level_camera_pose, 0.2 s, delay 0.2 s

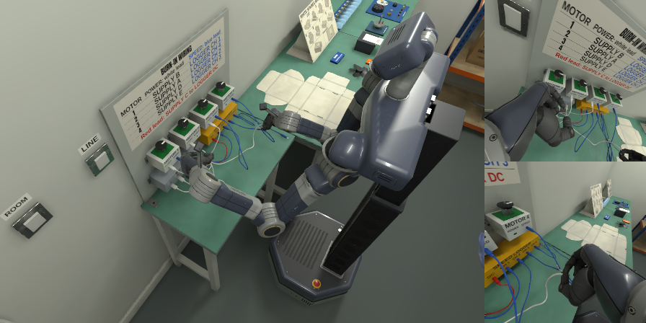R 117 992 911, -45 88 14, 30 0 95, 0, tips 18 39 107, 19 51 108, 7 45 63, -10 43 56, -22 42 51. L -112 846 643, 37 49 79, 93 -26 -27, 11, tips 17 -29 106, 17 -65 108, 7 -44 74, -10 -40 66, -22 -39 60. Base. Camera 1216, 2 81 59, 100 -2 0
R529748478455588514530500595000t500500500i500500500m500500500r500500500l500500500 L472711411537549579593474473011t500500500i500500500m500500500r500500500l500500500 B500500500

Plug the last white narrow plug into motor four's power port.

R525752473456588516535500594001t502513492i503489493m500499501 Lm500500499
